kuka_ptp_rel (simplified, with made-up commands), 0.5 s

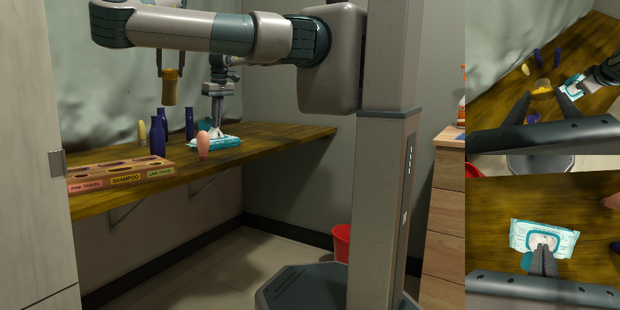R joints 92 15 -95 111 -97 88 -73, 530 9 845, 13 -3 -99, 19 98 0, 4. L joints 95 55 -71 125 -95 79 -143, 587 190 1047, 46 -33 -82, -58 -81 0, 63. Torso joints 603. Base. Camera -358 1064 1025, 59 -78 -22, -80 -61 -1

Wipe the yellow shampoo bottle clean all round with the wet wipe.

R: PTP_REL {A1 5.46, A2 0.35, A3 4.82, A4 -1.02, A5 7.53, A6 3.67, A7 -1.23}
R: GRIP(6.1)
L: GRIP(51.6)
